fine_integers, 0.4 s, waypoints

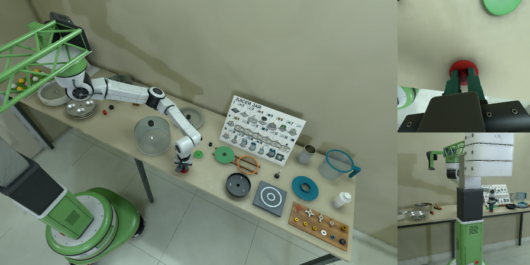R 397 -506 843, 0 0 -100, 34 -94 0, 17. Base. Camera -149 -815 1977, 57 24 -79, 45 -89 4
39652,-50599,84267,30932,5451,22,1741,0,0,0

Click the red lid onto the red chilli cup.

39667,-50609,85530,30960,5470,92,743,12,-71,-1
